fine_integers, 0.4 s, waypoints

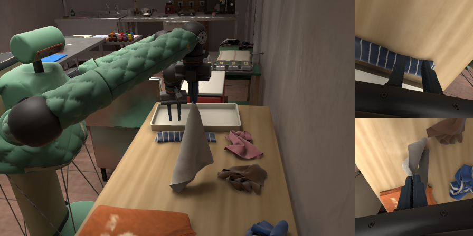R 754 -268 358, 0 0 -100, 98 -18 0, 2. L 657 -38 167, 0 -1 -100, -99 -15 0, 28. Base. Camera 799 -1164 746, -10 88 -46, 99 9 -4
75442,-26831,35754,-24158,-20068,34,214,65714,-3838,16671,23739,-20485,79,2805,0,0,0

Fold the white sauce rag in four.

74104,-25576,39187,-24149,-20056,55,0,66090,-1577,17053,22172,-22155,56,2804,0,2,2
